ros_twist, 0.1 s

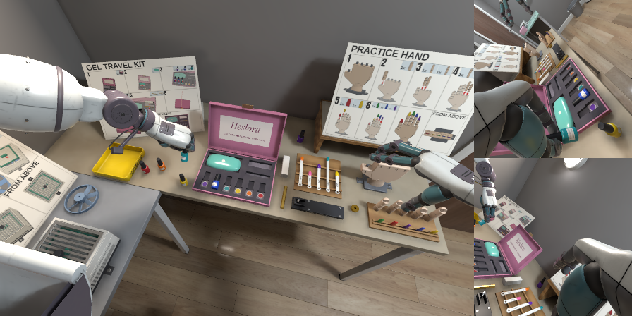R 482 -301 252, 31 28 -91, 68 60 42, 119, tips 21 -14 152, 30 130 154, 6 130 155. L 543 297 138, 35 6 -93, -11 99 2, 1, tips 21 -43 153, 24 -74 154, 9 -56 79. Base. Head 13 54. Camera 120 16 743, 57 13 -81, 22 -98 0

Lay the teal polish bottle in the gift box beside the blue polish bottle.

right_twist: {linear: {x: 0.000, y: 0.000, z: 0.000}, angular: {x: 0.00, y: 0.00, z: 0.00}}
right_gripper: {position: 0.119}
right_thumb: {thumb_x: 0.000, thumb_y: 0.000, thumb_z: 0.000}
right_index: {index_x: 0.000, index_y: 0.000, index_z: 0.000}
right_middle: {middle_x: 0.000, middle_y: 0.000, middle_z: 0.000}
left_twist: {linear: {x: -0.018, y: -0.179, z: -0.001}, angular: {x: -0.08, y: 1.11, z: -0.04}}
left_gripper: {position: 0.000}
left_thumb: {thumb_x: 0.000, thumb_y: 0.000, thumb_z: 0.000}
left_index: {index_x: 0.000, index_y: 0.000, index_z: 0.000}
left_middle: {middle_x: 0.000, middle_y: 0.000, middle_z: 0.000}
cmd_vel: {linear: {x: 0.000, y: 0.000}, angular: {z: 0.00}}
head: {pan: 0.00, tilt: 0.00}
